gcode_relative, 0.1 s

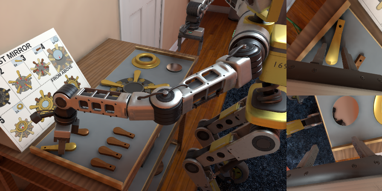R 315 -171 875, 0 0 -100, 100 -2 0, 90. L 543 551 807, 20 12 -97, 51 -86 0, 40. Base. Camera 63 972 1457, 32 -73 -60, -91 -41 1

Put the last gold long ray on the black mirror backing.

T2 G91 G1 X1.1 Y0.1 Z-0.5
